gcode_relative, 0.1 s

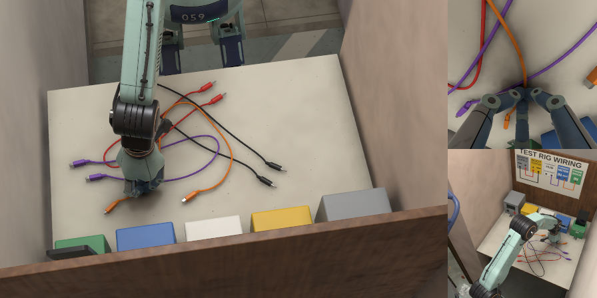R 535 -187 16, 9 -8 -99, 94 34 5, 0, tips 0 -3 147, 3 7 147, -10 5 145. Base. Camera 1126 -98 1328, -44 6 -90, 16 99 -1

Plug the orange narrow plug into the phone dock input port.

G91 G1 X-0.1 Y-0.1 Z1.0
M100 (thumb) 0.0 -5.1 1.4
M100 (index) 4.4 3.2 1.6
M100 (middle) -3.6 1.9 1.2
